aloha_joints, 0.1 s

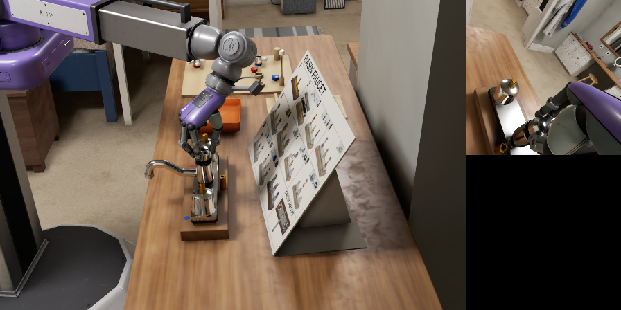R joints 24 87 223 -34 -103 113, 618 -369 134, 1 0 -100, -77 -64 0, 25, tips 17 26 122, 24 65 123, 6 67 123, -7 29 64, -17 31 56. Torso joints 708. Camera 832 -1480 824, -11 84 -53, 99 11 -4
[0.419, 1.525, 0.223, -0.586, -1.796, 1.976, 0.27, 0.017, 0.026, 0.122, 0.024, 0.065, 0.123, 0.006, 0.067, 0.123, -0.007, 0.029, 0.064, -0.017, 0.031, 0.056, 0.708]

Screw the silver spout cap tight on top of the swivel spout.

[0.418, 1.525, 0.223, -0.588, -1.797, 1.965, 0.28, 0.016, 0.026, 0.122, 0.024, 0.066, 0.123, 0.006, 0.067, 0.122, -0.008, 0.029, 0.064, -0.017, 0.031, 0.057, 0.708]
